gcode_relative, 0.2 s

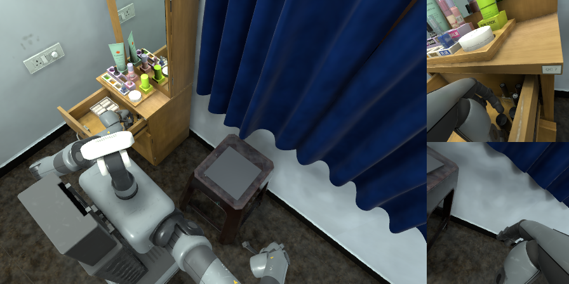R 338 -469 132, 0 0 -100, 97 -25 0, 96, tips 17 -13 122, 29 106 123, 6 107 125, -18 107 121. L 359 487 54, 16 -19 -97, -68 -73 3, 15, tips 17 -25 124, 26 -69 125, 6 -44 75, -13 -40 67. Base. Camera -47 -330 1365, 43 28 -86, 68 -72 11

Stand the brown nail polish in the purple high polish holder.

T2 G91 G1 X0.0 Y0.0 Z0.0 A0.0 B0.0 C0.0 S9.1
T2 M100 (thumb) 0.0 -2.2 0.0
T2 M100 (index) 0.0 1.0 0.0
